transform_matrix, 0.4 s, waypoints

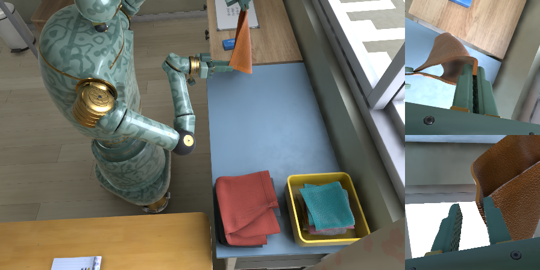R 544 22 947, 97 13 -23, -18 96 -21, 28. L 603 94 1146, 25 41 -88, 92 17 34, 3. Base. Camera 464 -781 1695, -3 55 -83, 100 -3 -6
right matrix: -0.190 -0.177 0.966 0.544 -0.247 0.961 0.127 0.022 -0.950 -0.214 -0.226 0.947; gripper: 0.028
left matrix: -0.290 0.924 0.248 0.603 0.895 0.170 0.413 0.094 0.340 0.342 -0.876 1.146; gripper: 0.003
base: 0.000 0.000 0.000

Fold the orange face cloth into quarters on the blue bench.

right matrix: -0.192 -0.173 0.966 0.549 -0.246 0.961 0.123 0.024 -0.950 -0.214 -0.228 0.946; gripper: 0.008
left matrix: -0.290 0.925 0.246 0.603 0.895 0.171 0.413 0.094 0.340 0.340 -0.877 1.146; gripper: 0.001
